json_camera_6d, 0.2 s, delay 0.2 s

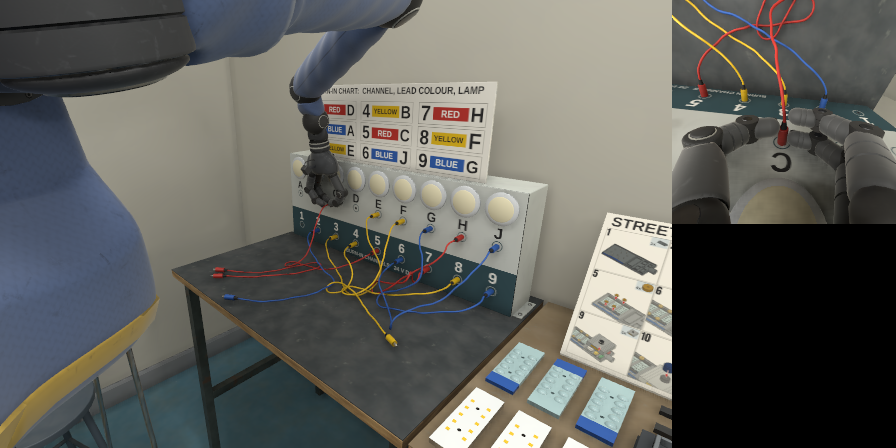R -22 -60 1234, 14 89 43, -73 -20 65, 9, tips 0 -17 158, 15 14 160, -15 15 160. Base. Camera 511, -1 -94 -33
{"arm": {"position": [-0.022, -0.060, 1.234], "rotation": [-0.666, 0.405, -0.626, -0.733, -0.204, 0.648], "gripper": 0.009, "thumb": [0.000, -0.017, 0.158], "index": [0.015, 0.014, 0.160], "middle": [-0.015, 0.015, 0.160]}, "base": [0.000, 0.000, 0.000]}

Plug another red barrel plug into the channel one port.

{"arm": {"position": [-0.023, -0.060, 1.234], "rotation": [-0.667, 0.405, -0.626, -0.733, -0.204, 0.649], "gripper": 0.018, "thumb": [0.000, -0.022, 0.158], "index": [0.015, 0.021, 0.160], "middle": [-0.015, 0.021, 0.160]}, "base": [0.000, 0.000, 0.000]}
